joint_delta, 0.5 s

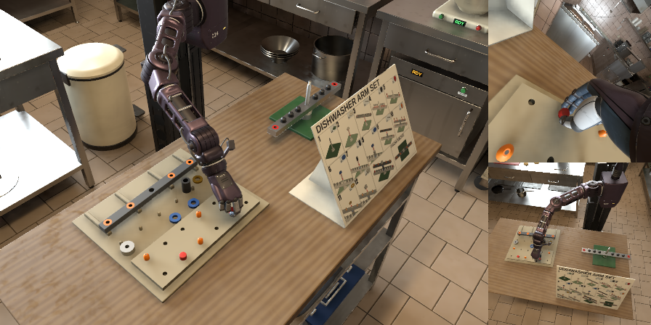R joints 90 68 -114 49 104 -33 3, 537 -587 44, 3 -2 -100, 92 -39 4, 10, tips 12 26 104, 20 49 106, 5 48 105, -8 34 52, -17 33 47. Torso joints 670. Base. Camera 938 -1228 913, -36 64 -68, 86 51 1

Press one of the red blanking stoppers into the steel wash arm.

R612530457772208436838490t503519493i498488496m500492496r500500497l500501497 B500500500
